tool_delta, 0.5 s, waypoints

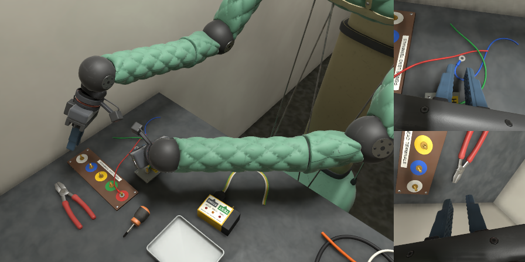R -331 654 566, -42 84 -35, -4 -40 -92, 22. L -169 754 624, -45 65 61, 80 0 59, 17. Camera 1585, 0 73 68, 100 0 0

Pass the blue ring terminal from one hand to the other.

R500500499500500500500 L500499512500499500500
